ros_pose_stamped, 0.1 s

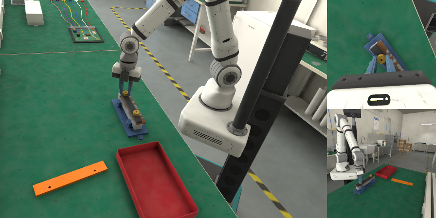R 409 254 81, 0 1 -100, -96 -29 0, 24. Base. Camera -49 1059 689, 26 -77 -59, -89 -42 15
pose: {position: {x: 0.4086, y: 0.2536, z: 0.0807}, orientation: {x: -0.802, y: 0.597, z: 0.004, w: 0.004}}
gripper: {position: 0.0242}
base: {forward: 0.0000, left: 0.0000, turn_left: 0.000}

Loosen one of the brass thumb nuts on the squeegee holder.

pose: {position: {x: 0.4088, y: 0.2527, z: 0.0804}, orientation: {x: -0.928, y: 0.372, z: -0.002, w: 0.007}}
gripper: {position: 0.0001}
base: {forward: 0.0003, left: 0.0000, turn_left: 0.000}
